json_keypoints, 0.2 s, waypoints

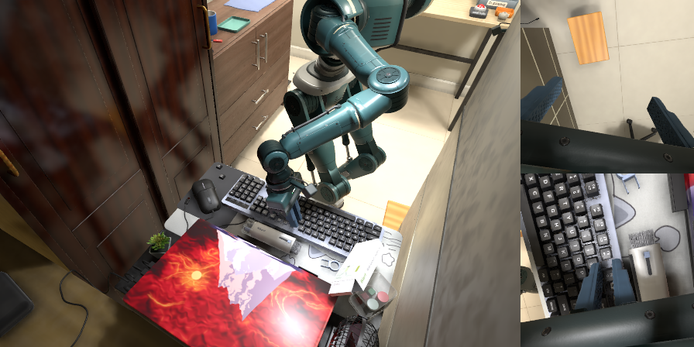R 308 -591 57, 32 12 -94, 34 -94 -1, 14. L 432 279 189, 0 0 -100, 0 100 0, 110. Base. Camera 615 -993 753, -51 46 -72, 67 74 0
{"right": {"points": [269.8, -605.9, 169.3, 302.6, -575.1, 56.8, 314.1, -607.4, 56.5]}, "left": {"points": [432.1, 279.4, 308.9, 432.1, 344.4, 188.9, 432.1, 214.4, 188.9]}, "base": [0.0, 0.0, 0.000]}

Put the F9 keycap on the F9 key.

{"right": {"points": [269.1, -606.6, 167.3, 302.3, -576.9, 54.7, 313.1, -607.1, 54.5]}}
